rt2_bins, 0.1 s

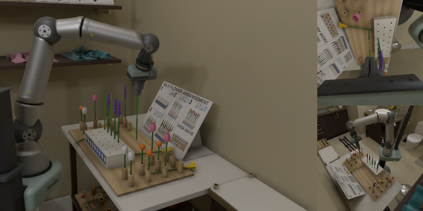R 269 -366 322, 27 26 -93, -70 72 0, 2. Camera -920 -733 670, 93 21 -31, 24 -97 4

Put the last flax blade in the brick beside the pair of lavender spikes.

0 125 141 129 128 128 128 255
